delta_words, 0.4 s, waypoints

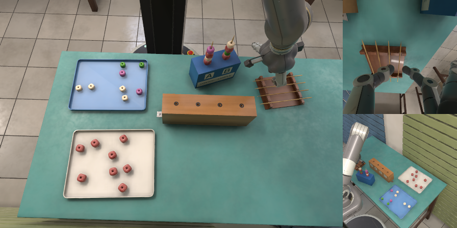R 374 641 416, 33 94 10, -16 -5 99, 19, tips 0 -27 176, 30 124 157, 0 16 178, -30 124 157. Base. Camera 1512, 1 93 37, 100 -1 0

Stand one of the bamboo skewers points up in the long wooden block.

R down 5 tipaway 0 close 15t500511498i500499501m500492498r500499501 B500500500
